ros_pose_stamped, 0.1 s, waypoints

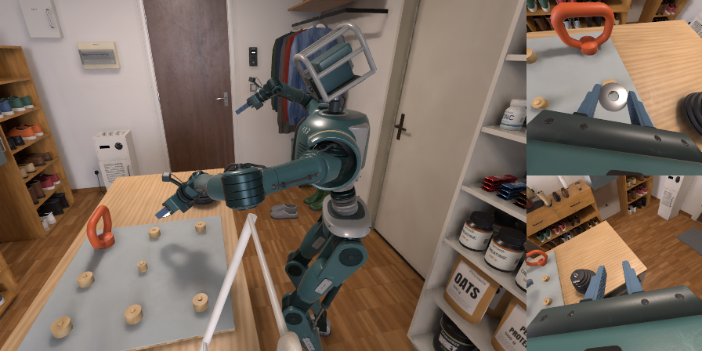R 444 -311 374, 82 1 -57, 0 -100 -1, 30. L 596 227 126, 75 -13 -65, -17 -99 0, 47. Base. Camera 129 967 632, 14 -90 -42, -99 -15 -1
right_pose: {position: {x: 0.4440, y: -0.3112, z: 0.3736}, orientation: {x: -0.885, y: 0.003, z: -0.465, w: 0.006}}
right_gripper: {position: 0.0297}
left_pose: {position: {x: 0.5961, y: 0.2271, z: 0.1262}, orientation: {x: 0.904, y: -0.078, z: 0.419, w: 0.034}}
left_gripper: {position: 0.0469}
base: {forward: 0.0000, left: 0.0000, turn_left: 0.000}

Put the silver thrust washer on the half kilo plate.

right_pose: {position: {x: 0.4444, y: -0.3105, z: 0.3740}, orientation: {x: -0.885, y: 0.009, z: -0.465, w: 0.002}}
left_pose: {position: {x: 0.5914, y: 0.1252, z: 0.1562}, orientation: {x: 0.895, y: -0.153, z: 0.413, w: 0.071}}
left_gripper: {position: 0.0368}
base: {forward: 0.0002, left: 0.0001, turn_left: -0.001}
